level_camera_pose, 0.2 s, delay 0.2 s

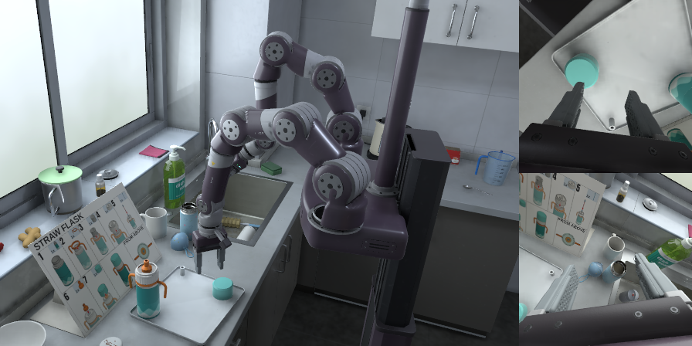R -115 654 1404, -77 62 17, -12 -41 90, 81. L -99 871 1172, 0 100 0, -91 0 -42, 60. Base. Camera 995, 3 42 91, 100 -6 0
R471663601423562517488459590081 L475718543500600500409500458060 B500500500

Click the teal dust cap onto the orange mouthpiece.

R471664601 L486729548500600500405500468060
